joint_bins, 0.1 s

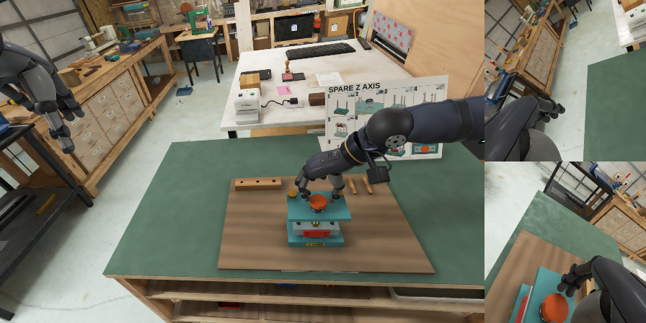R joints 49 62 -71 119 56 -47 15, 460 -180 201, 0 0 -100, 72 70 0, 40, tips 15 16 124, 24 71 125, 6 71 125, -11 43 56, -22 42 51. L joints 85 45 -56 102 62 -96 46, 584 221 497, 0 0 -100, -100 0 0, 96, tips 15 12 123, 21 -106 124, 4 -106 125, -13 -107 122, -28 -104 102. Torso joints 907. Base. Camera 188 96 646, 72 -26 -64, -44 -89 -13

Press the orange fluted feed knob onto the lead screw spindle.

131 130 131 136 130 121 133 150 128 124 128 128 134 128 128 134 128 128 127 130 128 127 129 128 128 128 128 128 128 128 255 128 128 128 128 128 128 128 128 128 128 128 128 128 128 128 128 128 128 128
